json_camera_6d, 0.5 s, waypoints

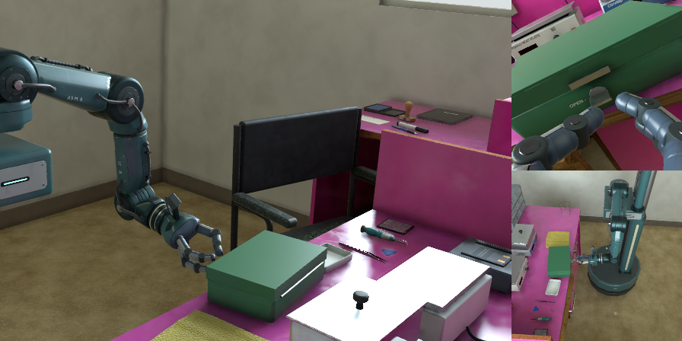R -72 154 1239, 77 40 -50, -64 52 -57, 16, tips 0 -2 119, 10 21 123, -10 36 123. Camera 571, 5 -95 -31
{"arm": {"position": [-0.072, 0.154, 1.239], "rotation": [-0.032, -0.755, -0.655, -0.638, 0.520, -0.568], "gripper": 0.016, "thumb": [0.000, -0.002, 0.119], "index": [0.010, 0.021, 0.123], "middle": [-0.010, 0.036, 0.123]}}

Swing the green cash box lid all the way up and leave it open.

{"arm": {"position": [-0.057, 0.160, 1.232], "rotation": [-0.020, -0.751, -0.660, -0.635, 0.519, -0.572], "gripper": 0.016, "thumb": [0.000, -0.002, 0.119], "index": [0.010, 0.021, 0.123], "middle": [-0.010, 0.036, 0.123]}}
